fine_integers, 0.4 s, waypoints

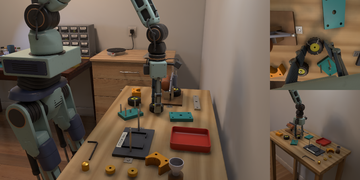R 502 -4 31, 0 0 -100, 33 -94 0, 63. Base. Camera 664 -919 430, -25 91 -34, 97 26 -1
50166,-438,3139,-30953,-5248,68,6331,0,0,0

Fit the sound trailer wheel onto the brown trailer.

50166,-431,4709,-30949,-5277,57,6851,-8,11,1
